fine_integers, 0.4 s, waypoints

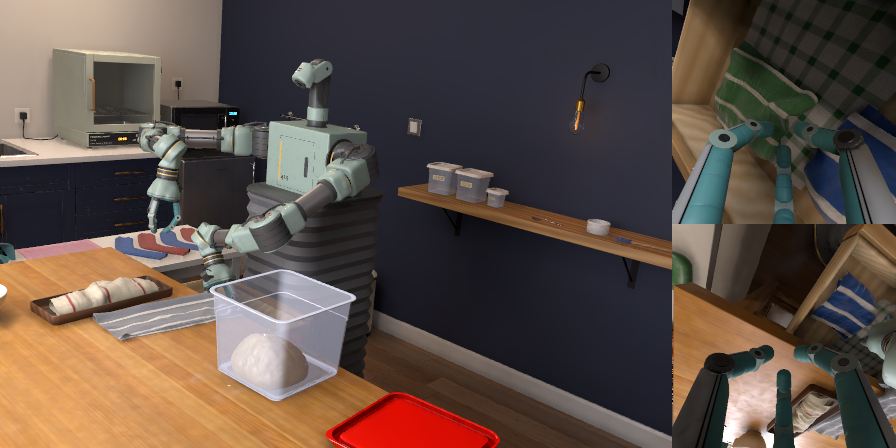R 464 -195 1008, 17 1 -99, 1 100 1, 27, tips 0 -22 147, 19 11 146, -18 10 146. L 391 70 803, 4 55 -84, 88 -41 -23, 26, tips 0 22 146, 18 -11 146, -18 -10 146. Base. Camera 1530 1517 1579, -71 -66 -25, -70 71 9
46358,-19481,100792,157,29697,158,2665,0,-2178,14652,1851,1075,14636,-1806,1030,14648,39127,7042,80321,-22575,-13476,-4475,2639,0,2152,14646,1841,-1075,14613,-1797,-1035,14647,0,0,0

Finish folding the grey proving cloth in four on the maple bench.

46360,-19491,100790,155,29692,143,2627,0,-2099,14651,1856,1089,14631,-1780,1006,14634,39224,6757,82456,-23266,-13900,-3941,2670,0,2087,14646,1848,-1104,14610,-1772,-1092,14639,-16,-12,-1
